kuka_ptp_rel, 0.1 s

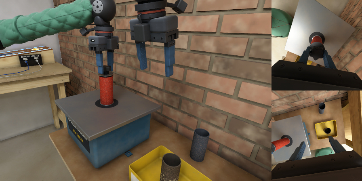R joints 118 36 -100 110 101 -87 79, 722 -68 367, 21 -3 -98, -11 -99 1, 79. L joints 97 44 -81 105 99 -102 161, 750 180 313, 0 0 -100, 99 16 0, 43. Torso joints 510. Base. Camera 383 -299 460, 70 61 -36, 67 -74 3

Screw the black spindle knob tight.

L: PTP_REL {A1 0.00, A2 -0.01, A3 0.04, A4 0.03, A5 0.06, A6 -0.04, A7 -0.10}
L: GRIP(33.5)
